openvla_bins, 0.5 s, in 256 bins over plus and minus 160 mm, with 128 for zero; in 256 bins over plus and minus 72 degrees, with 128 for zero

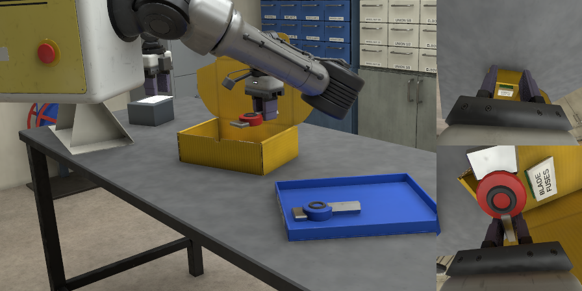R 121 -80 1489, 7 96 28, -59 -18 79, 25. L -172 -159 1651, 7 96 28, 58 -27 77, 42. Base. Camera 484, -7 -96 -28

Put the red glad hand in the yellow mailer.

52 126 195 126 103 120 1 128 128 128 128 128 128 115 128 128 128
